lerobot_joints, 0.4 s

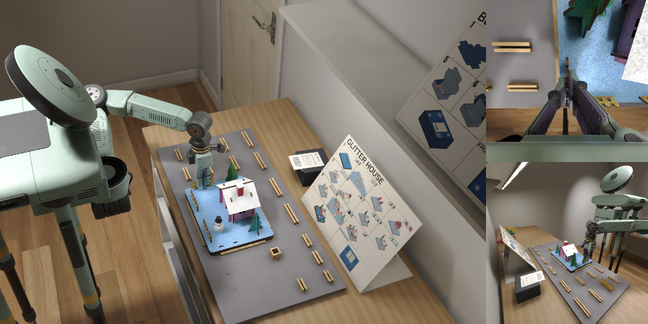R joints -90 106 82 130 73 85 -40, 555 134 75, 0 -1 -100, -1 -100 1, 3. Torso joints 618. Base. Camera 173 -1180 1405, 28 69 -67, 93 -36 2
{"j1.pos": -90.3, "j2.pos": 105.8, "j3.pos": 82.3, "j4.pos": 130.5, "j5.pos": 72.6, "j6.pos": 85.1, "j7.pos": -40.2, "grip.pos": 3, "t1.pos": 618.2, "forward.pos": 0.0, "left.pos": 0.0, "turn_left.pos": 0.0}

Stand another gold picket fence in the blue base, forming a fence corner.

{"j1.pos": -90.2, "j2.pos": 105.6, "j3.pos": 82.7, "j4.pos": 130.6, "j5.pos": 73.0, "j6.pos": 84.8, "j7.pos": -40.3, "grip.pos": 0, "t1.pos": 618.1, "forward.pos": 0.0, "left.pos": 0.0, "turn_left.pos": 0.0}
